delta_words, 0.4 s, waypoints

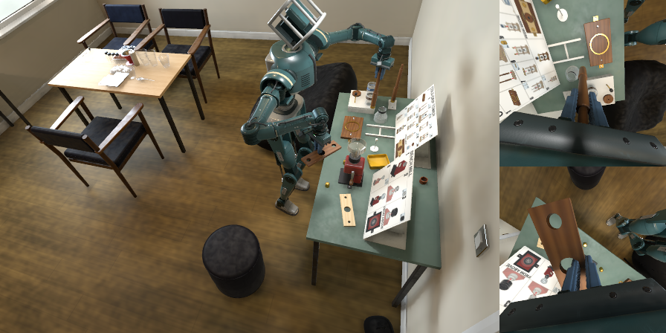R 181 1134 1024, 0 100 -1, -52 1 86, 11. L 594 1133 1541, 0 100 1, -74 0 67, 19. Base. Camera 2224, -10 76 64, 99 13 0

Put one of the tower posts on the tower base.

R up 1 tipaway 0 close 11 L left 115 down 65 near 96 cw 2 close 19 B500500500
